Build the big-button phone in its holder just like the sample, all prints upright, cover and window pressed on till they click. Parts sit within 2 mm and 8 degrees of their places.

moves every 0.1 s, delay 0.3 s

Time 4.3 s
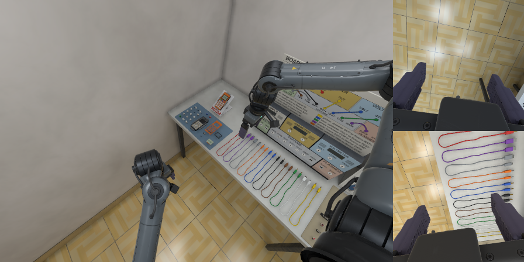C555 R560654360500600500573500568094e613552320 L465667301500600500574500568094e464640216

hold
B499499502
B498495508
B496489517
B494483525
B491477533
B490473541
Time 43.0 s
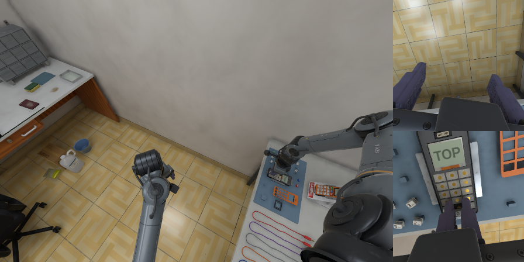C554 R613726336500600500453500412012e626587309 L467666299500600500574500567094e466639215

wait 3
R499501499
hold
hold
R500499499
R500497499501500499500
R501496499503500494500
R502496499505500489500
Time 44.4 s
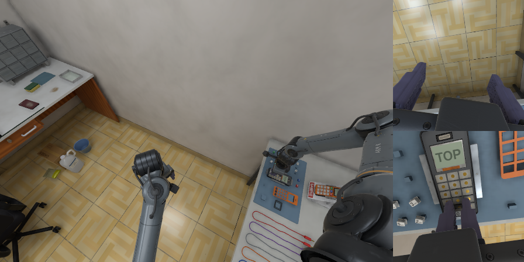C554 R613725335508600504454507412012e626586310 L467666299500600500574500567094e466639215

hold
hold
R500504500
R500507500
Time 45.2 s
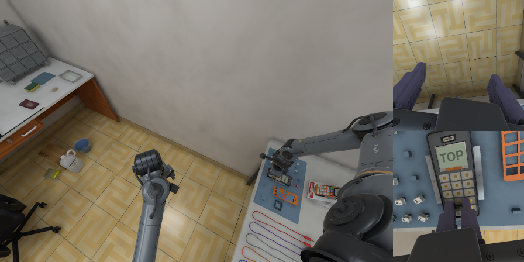C554 R613725335518598509456517412012e626589310 L467666299500600500574500567094e466639215

hold
R498500499
hold
hold
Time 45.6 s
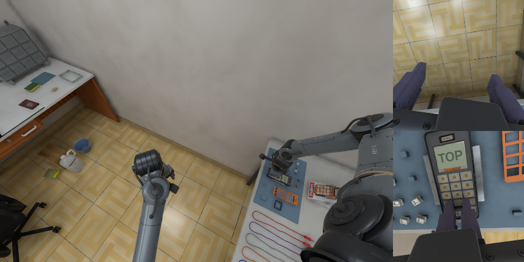C554 R613726335519598510456517412012e625590310 L467666300500600500574500567094e466639215

hold
R499501499500500500510
R499501499500500500508
hold
R499500499
R500497500
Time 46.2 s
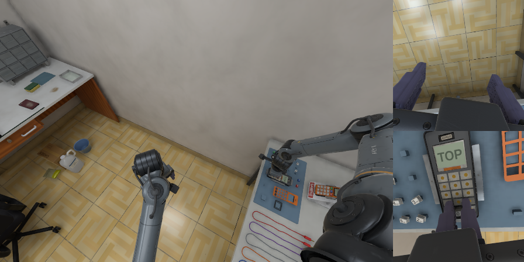C554 R613726335519598510456518412012e625590310 L467666300500600500574500567094e466639215

R501493501
R503492504499501501500
R507494509499502503500
R514495519498503504500
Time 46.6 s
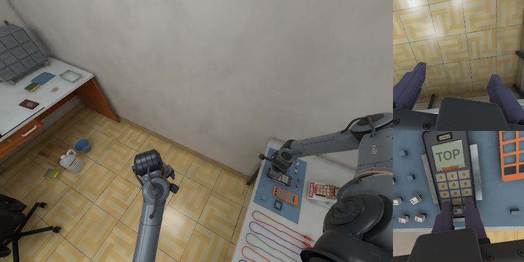C554 R612726335519598510456517412020e625589310 L467666299500600500574500567094e466639215

R523497529498504505500
R527497536498504506500
R529498537497504506500
R527500536497504506500
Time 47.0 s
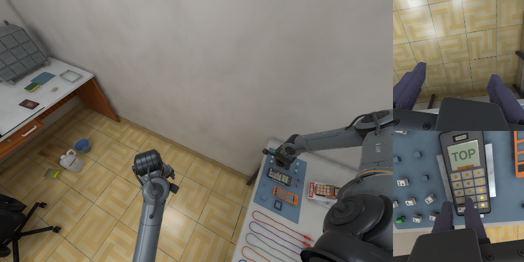C554 R617723341515599507452513413020e626587310 L467666299500600500574500567094e466639215

R526502535498504506500
R521502528498504505500
R514503518498503504500
R508503510499502502500
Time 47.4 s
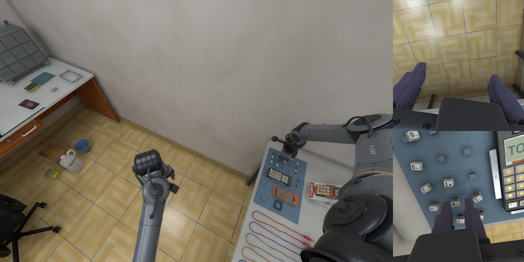C554 R630723357505600502445505416020e624591310 L467666299500600500574500567094e466639215

hold
hold
hold
hold
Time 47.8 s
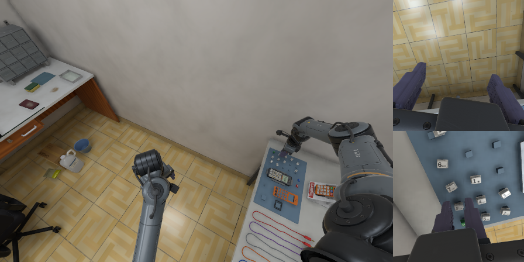C554 R635724364500600500442500419020e617601312 L467666299500600500574500567094e466639215

hold
R501500501
hold
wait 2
R499504500
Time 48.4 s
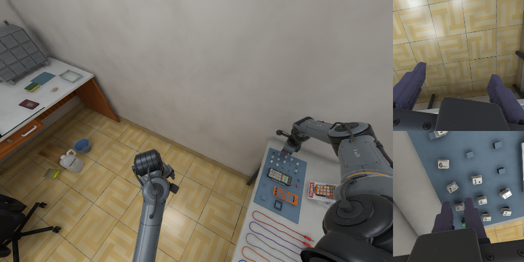C554 R635724364500600500442500419020e617602312 L467666299500600500574500567094e466639215

R499507499500501500500
R499508499
R500506500
R500503501
